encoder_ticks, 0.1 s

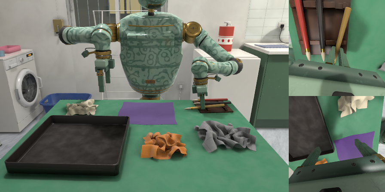R joints 102 36 -89 90 130 -114 2, 538 -183 177, -1 -1 -100, -100 0 1, 110. L joints 43 50 -47 122 106 -138 11, 400 279 27, 1 15 -99, 100 -9 0, 12. Torso joints 282. Base. Camera 1461 57 479, -93 -7 -36, -7 100 -1
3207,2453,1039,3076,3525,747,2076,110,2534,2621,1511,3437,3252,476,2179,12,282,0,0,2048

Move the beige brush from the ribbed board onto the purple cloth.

3207,2453,1039,3076,3525,747,2076,110,2551,2626,1501,3443,3272,469,2194,0,282,0,0,2048
